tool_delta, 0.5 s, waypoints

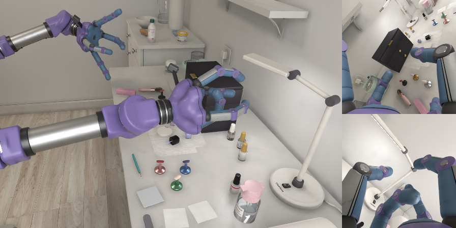R 185 323 610, 94 -5 32, 32 -7 -95, 45, tips 0 -32 179, 55 0 179, 0 33 179, 26 0 113. L -200 358 1055, 87 22 -44, -44 -4 -90, 63, tips 0 47 179, 143 0 160, 0 -35 179, -143 0 160. Camera 608, 3 53 85, 100 -6 0

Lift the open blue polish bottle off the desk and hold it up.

R483492510494494502499t500499500i500500500m500500500r500500500 L497502505500508500481t500485498i502500498m500508497r498500498
